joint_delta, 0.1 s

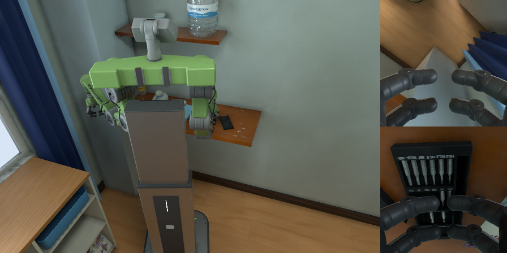R joints 8 -17 38 85 148 104 56, 514 -253 936, 34 -3 -94, 12 99 1, 7, tips 18 -12 130, 18 12 131, -18 11 130, -18 -11 130. L joints 45 -16 75 59 105 165 -11, 368 484 1070, 1 0 -100, -34 94 0, 14, tips 18 15 131, 18 -14 130, -18 -14 130, -18 15 130. Torso joints 837. Base. Camera -1094 -211 2093, 79 5 -61, 3 -100 -4

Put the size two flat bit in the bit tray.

R500500507499494511484502t500499500i500502500m500502500r500498500 L500500500500500500500501t500500499i500500500m500500500r500500500 B500500500
